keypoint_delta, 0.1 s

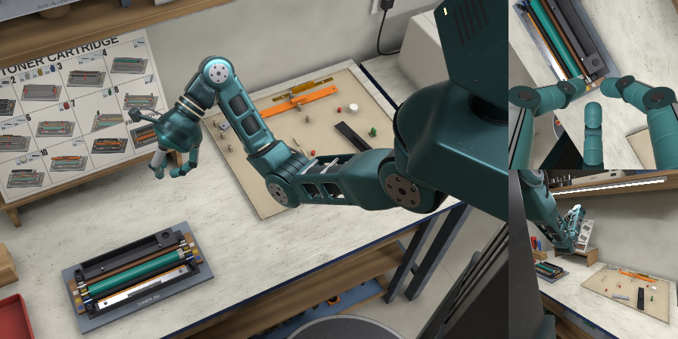R -163 981 725, -31 94 -15, 53 30 79, 18, tips 0 -17 153, 15 9 153, -15 9 152. Base. Camera 1252, 2 80 60, 100 -3 0

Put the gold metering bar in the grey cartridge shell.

R530500549496502510513503507t500500500i500500500m500500500 B500500500
